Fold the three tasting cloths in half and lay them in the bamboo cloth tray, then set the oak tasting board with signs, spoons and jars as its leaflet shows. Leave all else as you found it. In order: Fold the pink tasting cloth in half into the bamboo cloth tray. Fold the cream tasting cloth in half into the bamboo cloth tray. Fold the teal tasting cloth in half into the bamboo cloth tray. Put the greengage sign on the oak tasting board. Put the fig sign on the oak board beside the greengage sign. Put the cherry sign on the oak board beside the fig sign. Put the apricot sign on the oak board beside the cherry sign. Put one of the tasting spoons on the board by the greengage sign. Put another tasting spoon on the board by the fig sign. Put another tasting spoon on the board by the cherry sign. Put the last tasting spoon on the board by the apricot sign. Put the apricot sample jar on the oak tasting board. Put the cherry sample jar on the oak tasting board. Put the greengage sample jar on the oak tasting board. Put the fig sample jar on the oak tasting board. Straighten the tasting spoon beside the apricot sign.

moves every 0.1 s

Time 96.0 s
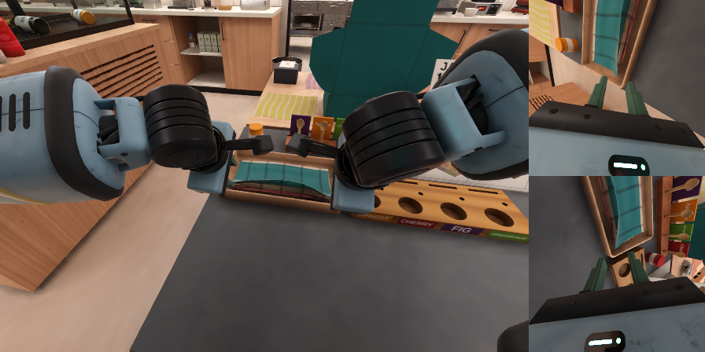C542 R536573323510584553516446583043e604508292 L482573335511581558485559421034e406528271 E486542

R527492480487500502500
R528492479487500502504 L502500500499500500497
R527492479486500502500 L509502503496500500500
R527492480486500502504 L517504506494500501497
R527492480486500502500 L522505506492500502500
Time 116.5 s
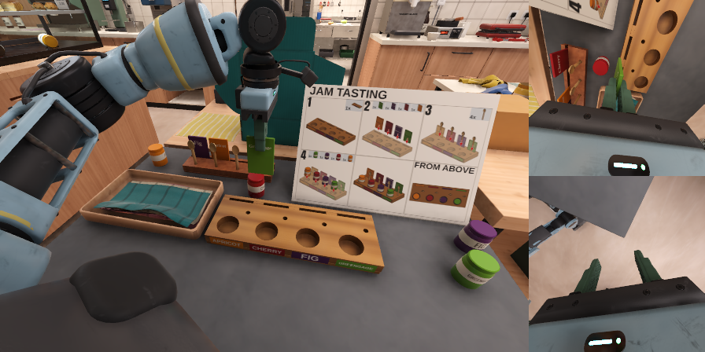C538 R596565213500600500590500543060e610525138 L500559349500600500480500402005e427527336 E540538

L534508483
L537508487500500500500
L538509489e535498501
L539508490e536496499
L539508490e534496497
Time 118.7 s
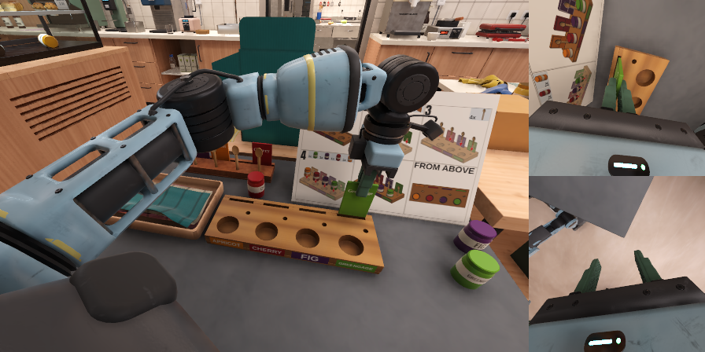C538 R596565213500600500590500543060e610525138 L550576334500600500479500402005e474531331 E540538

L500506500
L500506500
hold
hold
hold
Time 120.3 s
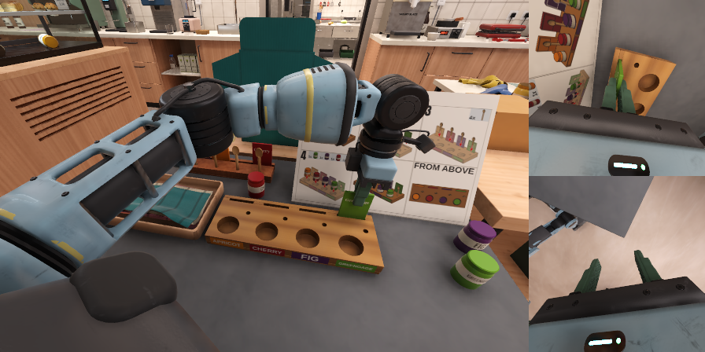C538 R596566213500600500590500543060e610525138 L551582334500600500479500402005e474534331 E540538

L500501500500500500517
L500500500
hold
L500498500
L500489500
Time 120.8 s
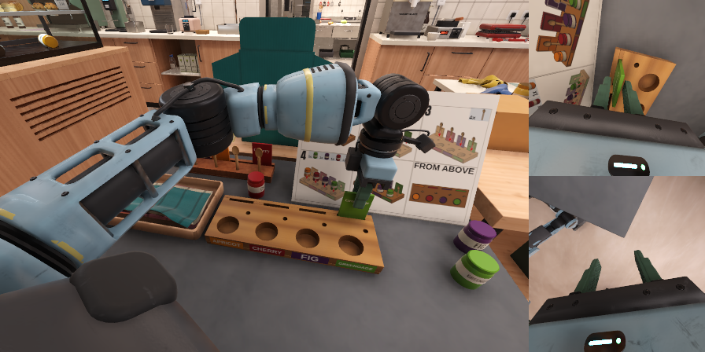C538 R596566213500600500590500543060e610525138 L551582334500600500480500402022e474534331 E540538

L500479500
L500474499
L500477499
L500486500
L500495501
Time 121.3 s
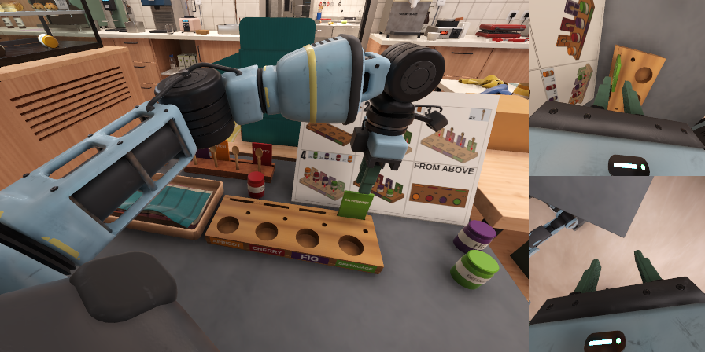C538 R596566213500600500590500543060e610525138 L550571334500600500479500402022e474530330 E540538

hold
hold
L483499506
Re500500501 L467498512e467497512
L459497515
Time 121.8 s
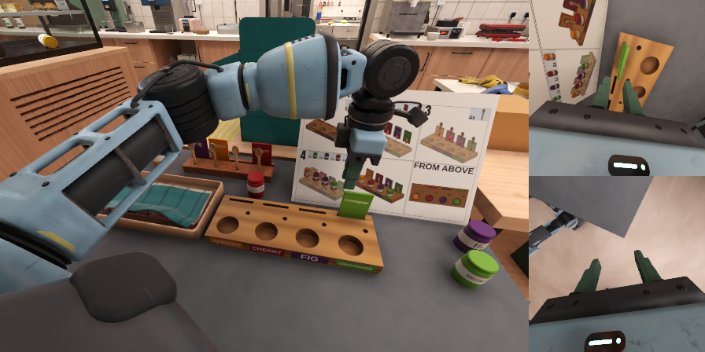C538 R596566213500600500590500543060e610525138 L541571337500600500480500402022e468529333 E540538

L459497514
L460497514
L460497514
L460497514
L460498515e463499502
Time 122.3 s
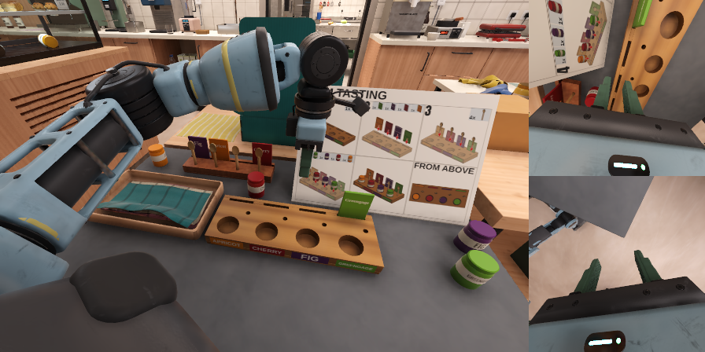C538 R596566213500600500590500543060e610525138 L520569345501600500479500402022e446530338 E540538

L460497515
L460497514
L461497515
L462498518
L464500522
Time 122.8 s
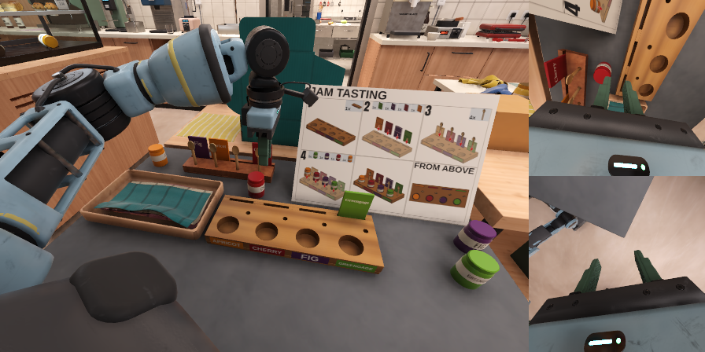C538 R596566213500600500590500543060e610525138 L498568354501600500479500402022e427532337 E540538

L465501525e475502495
L466502528e478502495
L467502530e481502495
L468503531
L467503531
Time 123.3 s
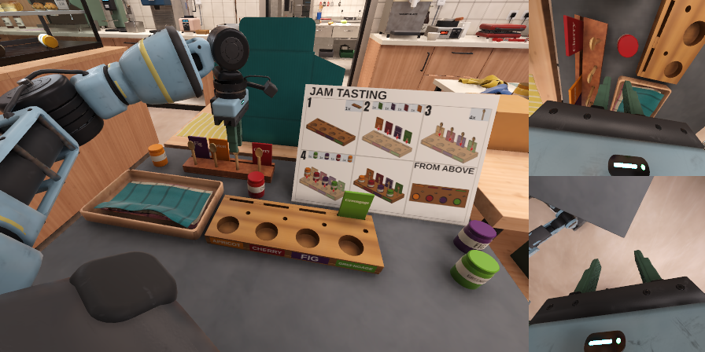C538 R596566213500600500590500543060e610525138 L480569370500600500479500402022e415533334 E540538

L467504531
L468503531
L468502530
L467503530
L467503531e498497498
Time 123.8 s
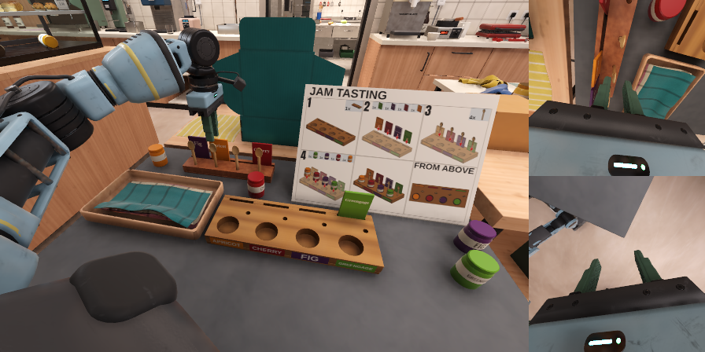C538 R596566213500600500590500543060e610525138 L462571387500600500479500402022e411535333 E540538

L467503531
L468502530
L470503528
L482501518
L494500506
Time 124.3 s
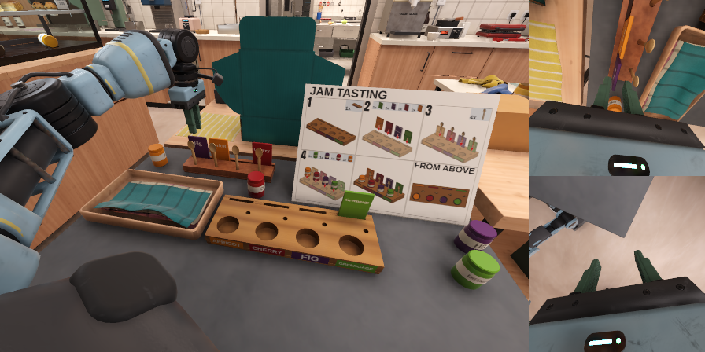C538 R596565213500600500590500543060e610525138 L449572400500600500479500402022e413534334 E540538

hold
hold
hold
L500510500
L501519500
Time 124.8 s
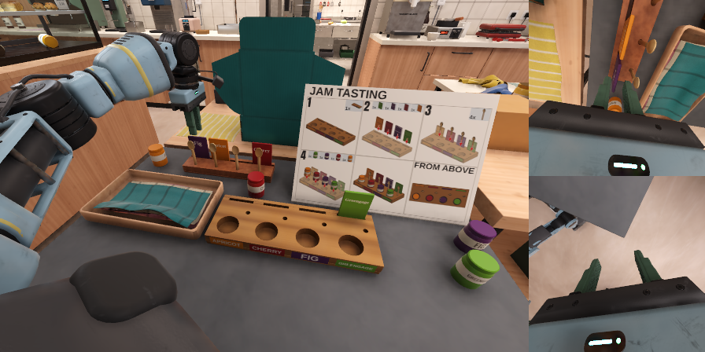C538 R596565213500600500590500543060e610525139 L449574400500600500480500402022e412535334 E540538

L500521501
L500517500
L500516500
L500515500
L500510500
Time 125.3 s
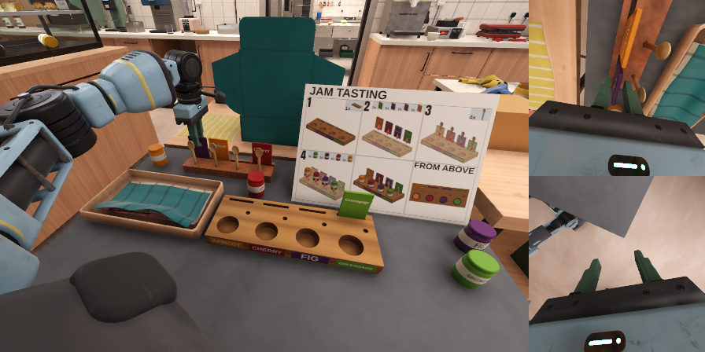C538 R596565213500600500590500543060e610525138 L449583400500600500480500402022e411538333 E540538

hold
hold
L500499500500500500478
hold
L500500500
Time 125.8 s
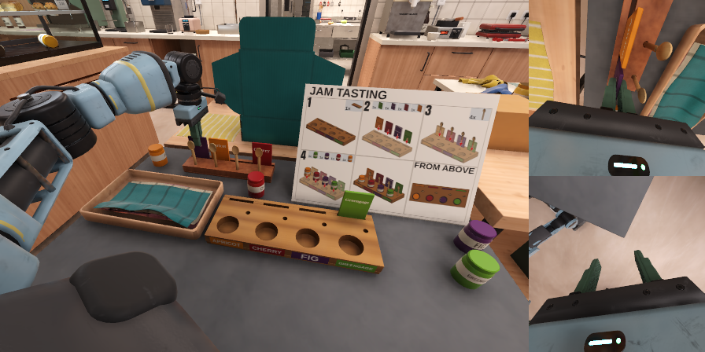C538 R596565213500600500590500543060e610525138 L449584400500600500480500402006e411539333 E540538

hold
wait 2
L500494500
L500488500
L501485500
L500483500
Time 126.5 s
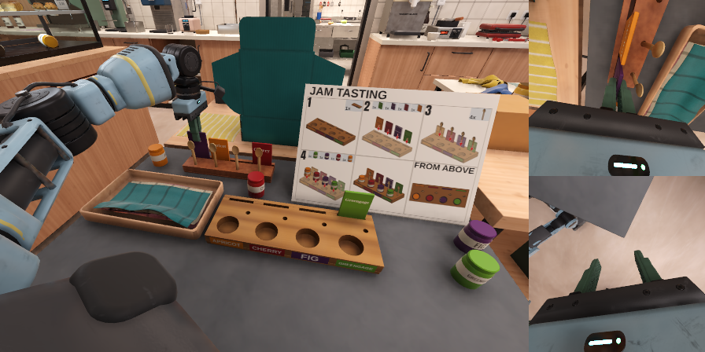C538 R596565213500600500590500543060e610525138 L449579400500600500479500402005e411537334 E540538

Re500500499 L500474500e505487501
L500463500
L501458500
L501460499
L500468493
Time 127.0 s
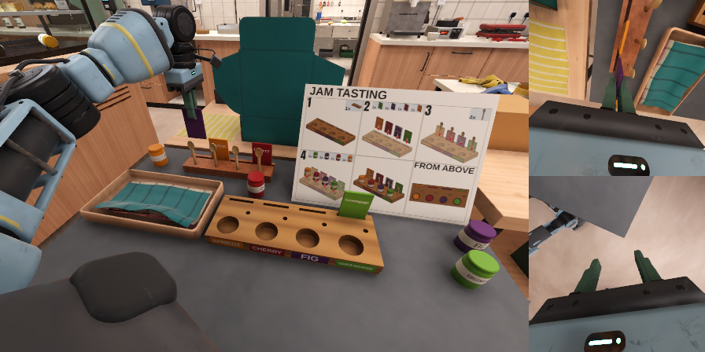C538 R596566213500600500590500543060e610525138 L449559399500600500480500402005e416530334 E540538

L501477486
L508488478
L516497471
L521500468e486503495
L521500468e489501496
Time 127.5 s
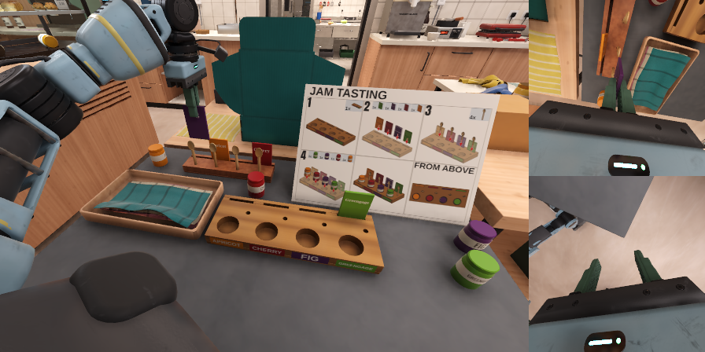C538 R596566213500600500590500543060e610525138 L456555385500600501480501402005e410530332 E540538

Re501503501 L521500468e492501497
L522501468
L528503469
L535505470
L539506470
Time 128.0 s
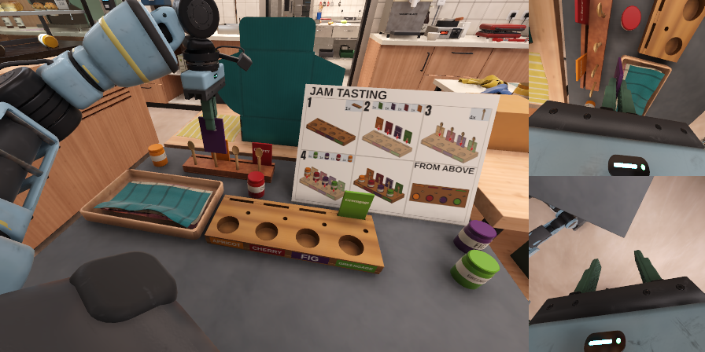C538 R596566213500600500590500543060e610525139 L471556369500600501480501402005e409530332 E540538

L539506470e515495505
L538506470
L538505470
L538506470
L538506472
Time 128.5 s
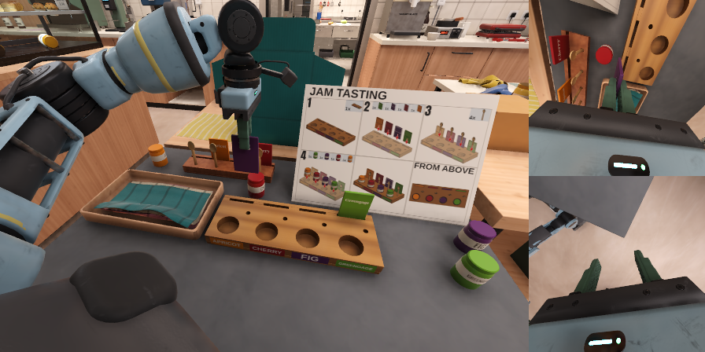C538 R596566213500600500590500543060e610525139 L492560352500600500480500402005e419529335 E540538

L538508477
L539510484e531497505
L539512488e532497504
L538512489500500500500e533499503
L539512488e535501502
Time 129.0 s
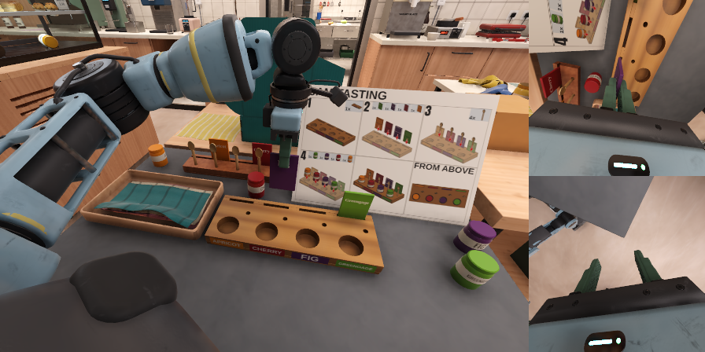C538 R596566213500600500590500543060e610525139 L513565344500600500480500402005e436528337 E540538

L539511488e535500500
L539511488
L536512489
L522512493
L507512497
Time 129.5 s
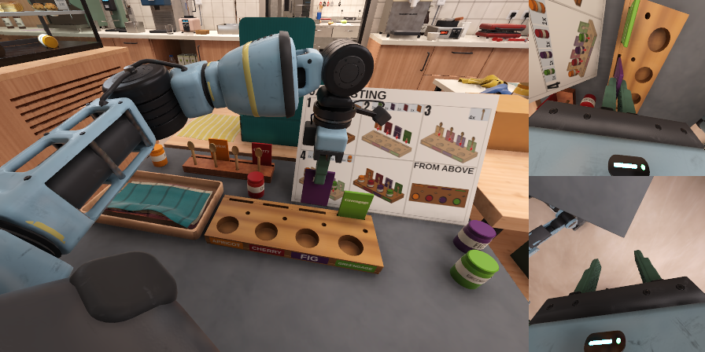C538 R596566213500600500590500543060e610525139 L529572338500600500480500402005e453529337 E540538

L500512500
L499511500
L499507500
L500503500
hold
hold
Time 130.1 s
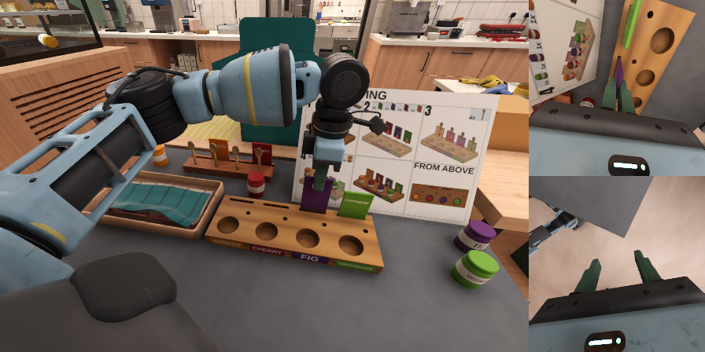C538 R596566213500600500590500543060e610525139 L529576338500600500480500402005e453532337 E540538

hold
L500502500
L500505500
L499506500
L500505501
L500503501
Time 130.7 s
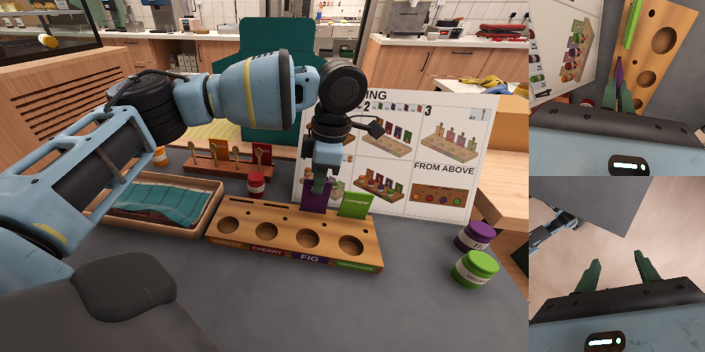C538 R596566213500600500590500543060e610525139 L529578339500600500480500402005e453533337 E540538

hold
hold
L500503500
L500505500
L500507500
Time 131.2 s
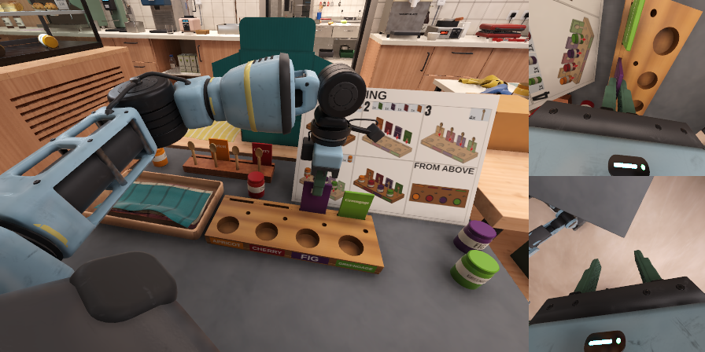C538 R596566213500600500590500543060e610525139 L529580339500600500480500402005e453534337 E540538

L500507500
L500507500
L500506500
Le499499500
hold
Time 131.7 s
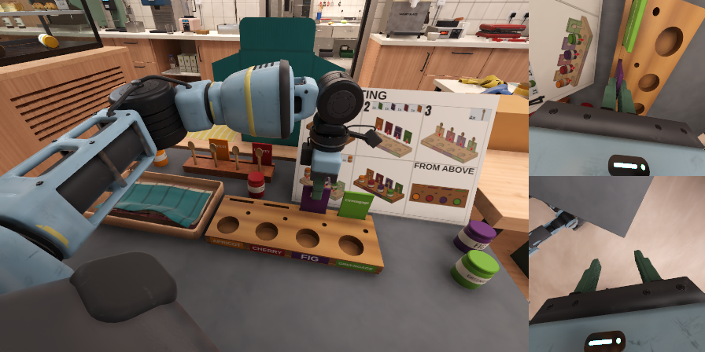C538 R596566213500600500590500543060e610525139 L529582339500600500480500402005e452535338 E540538

hold
L500500500500500500517
hold
hold
L500498500
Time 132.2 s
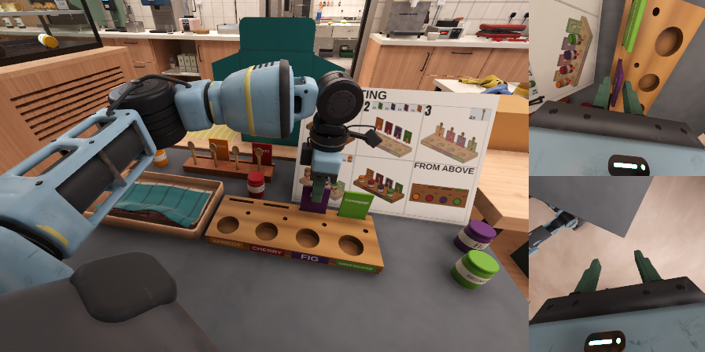C538 R596566213500600500590500543060e610525139 L529582339500600500480500402022e452535338 E540538

L500489500
L500479500
L500475500
L500476500
L500485500
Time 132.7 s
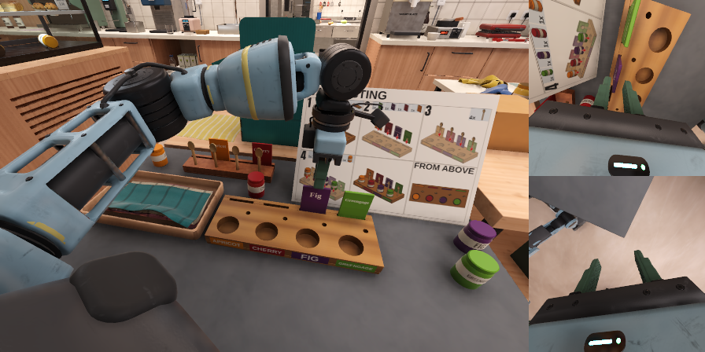C538 R596566213500600500590500543060e610525139 L529571339500600500480500402022e453531337 E540538

hold
hold
hold
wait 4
L488499505e489497501
L475497511e475496502
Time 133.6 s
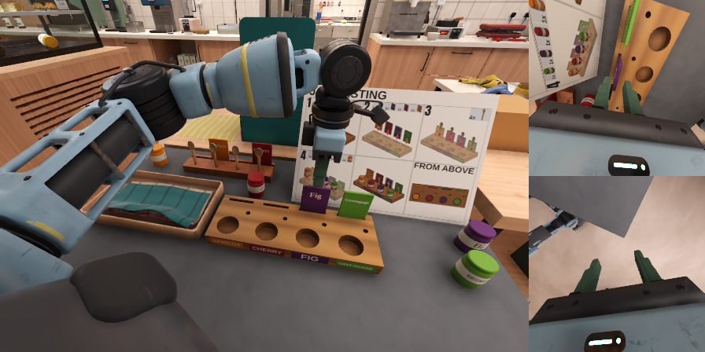C538 R596566213500600500590500543060e610525139 L527571339500600500479500402022e451530337 E540538

L469496515
L470497514
L471497514
L471497514
L473498516
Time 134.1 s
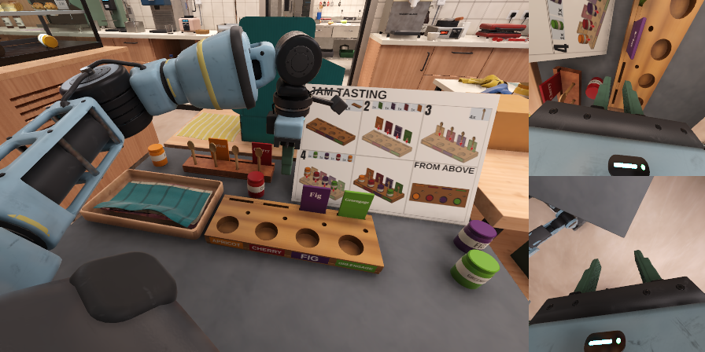C538 R596565213500600500590500543060e610525139 L511569347500600500480500402022e436530338 E540538

L476498519
L482500524
L487501528
L492502532e502498500
L495503535
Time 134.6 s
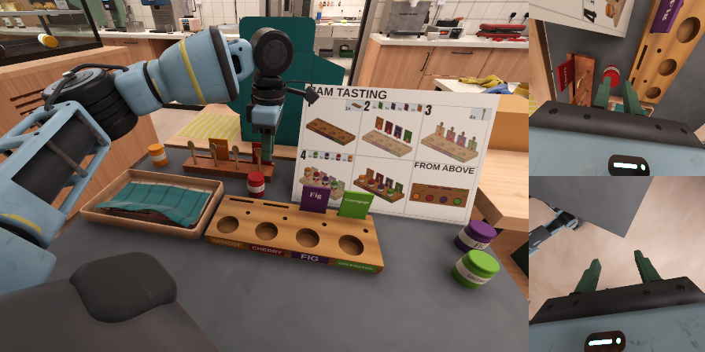C538 R596565213500600500590500543060e610525139 L502569361500600500480500402022e430531337 E540538

L496503536
L496504536
L496503535
L496503535
L496503536
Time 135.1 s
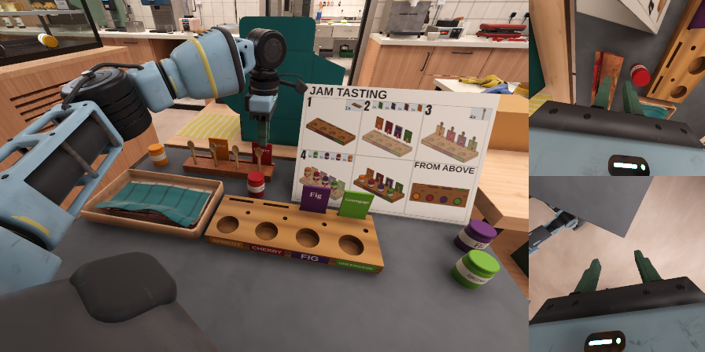C538 R596565213500600500590500543060e610525139 L500570380500600500480500402022e437531338 E540538

L496503533
L498502520
L500501507
hold
hold
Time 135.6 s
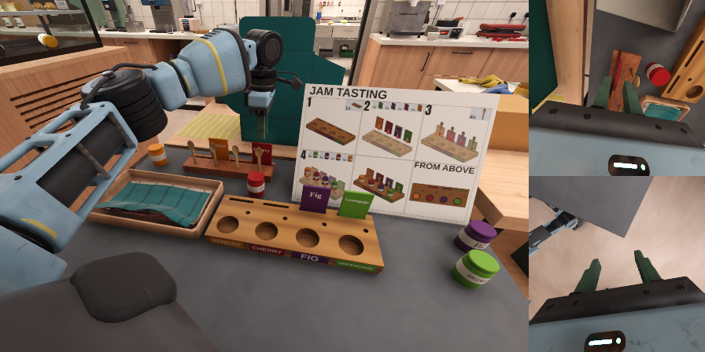C538 R596565213500600500590500543060e610525139 L499571390500600500479500402022e443532338 E540538

hold
L500509500
L500518500
L500521500e498506502
L500518500
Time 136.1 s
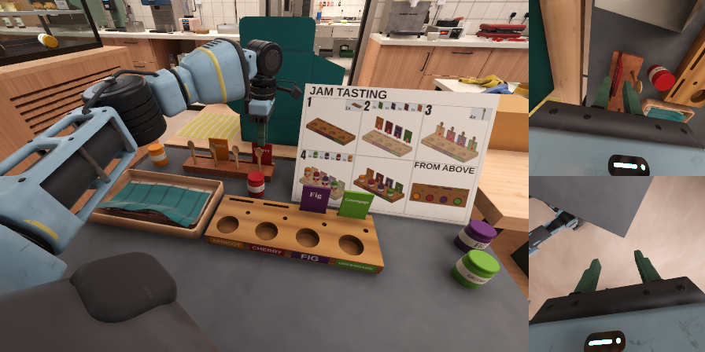C538 R596565213500600500590500543060e610525139 L499578390500600500480500402022e442534338 E540538

L500516500
L500515500
L500509500
hold
hold
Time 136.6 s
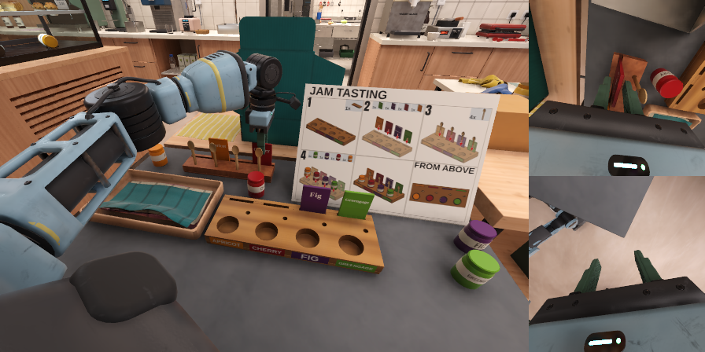C538 R596565213500600500590500543060e610525139 L499583390500600500480500402022e442537339 E540538

L500500499500500500478
hold
L500500500
hold
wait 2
L500494500
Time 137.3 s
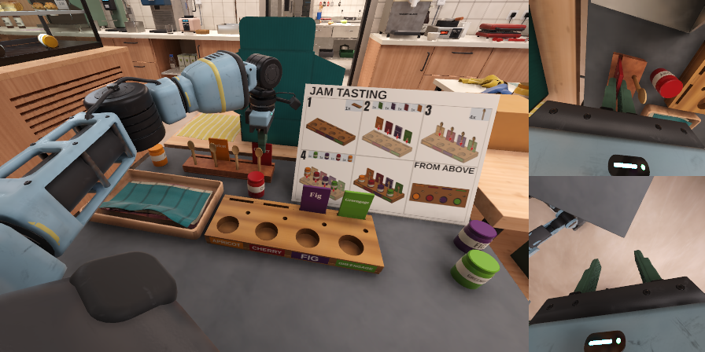C538 R596565213500600500590500543060e610525139 L499583389500600500480500402005e441537339 E540538

L500488500
L500485500
L500483500
L500474500
L500463500
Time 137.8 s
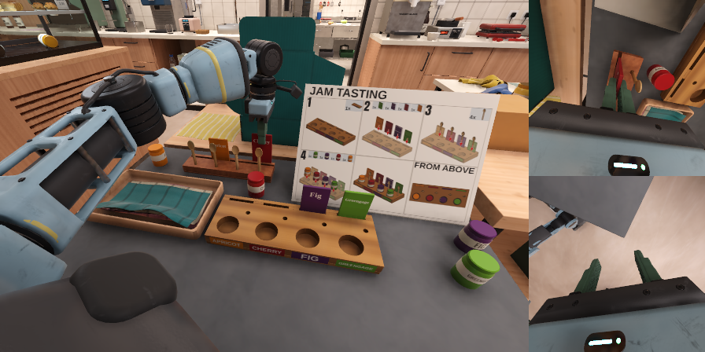C538 R596565213500600500590500543060e610525139 L499574389500600500480500402005e443533338 E540538

L501458500e510479496
L501459499e512477496
L500467493
L500478486
L499489476
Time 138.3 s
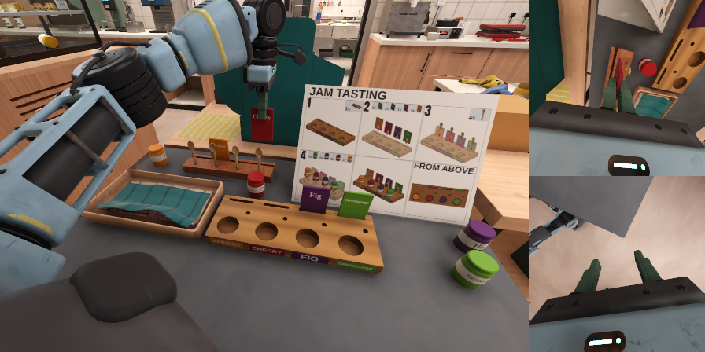C538 R596566213500600500590500543060e610525139 L499556386500600501480501402005e445524337 E540538

L500496466
L500500462
L501501461
L506505459e484502499
L511508457e490501499
